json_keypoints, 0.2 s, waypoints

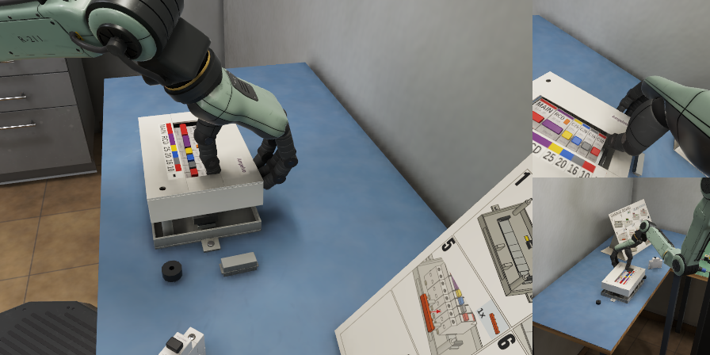R 226 -482 93, 6 14 -99, 71 -70 -6, 46, tips 20 21 149, 27 87 150, 5 87 150, -16 86 146. Base. Camera -196 -732 451, 71 35 -61, 46 -89 3
{"arm": {"points": [219.1, -499.3, 212.0, 202.6, -459.4, 95.3, 249.7, -505.5, 91.6], "thumb": [19.9, 21.5, 148.7], "index": [27.4, 86.7, 149.9], "middle": [4.7, 86.5, 149.7], "ring": [-16.3, 85.9, 145.6]}, "base": [0.0, 0.0, 0.000]}

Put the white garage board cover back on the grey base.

{"arm": {"points": [219.4, -499.6, 208.0, 208.0, -463.9, 91.1, 244.3, -500.1, 87.8], "thumb": [20.8, 71.5, 130.7], "index": [26.9, 57.8, 141.0], "middle": [5.5, 69.4, 143.7], "ring": [-15.4, 78.5, 143.5]}}
